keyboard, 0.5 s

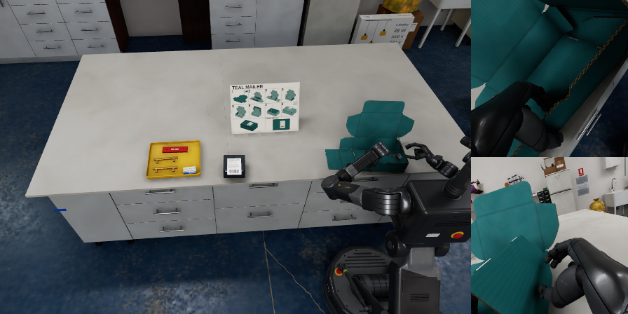R 975 1384 1218, -75 52 41, 29 -29 91, 39, tips 14 22 124, 24 76 125, 6 75 125, -10 41 65, -21 40 58. L 772 1445 1162, -4 99 -15, -32 -16 -94, 45, tips 14 -13 124, 23 -72 124, 6 -75 124, -10 -41 64, -22 -39 59. Base. Camera 1466, 0 76 65, 100 0 0

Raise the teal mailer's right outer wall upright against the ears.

R> a18 r11 s20 i35 q35 l9 z10 thumb 0 -3 0 index 0 -2 -1 little 0 -1 1
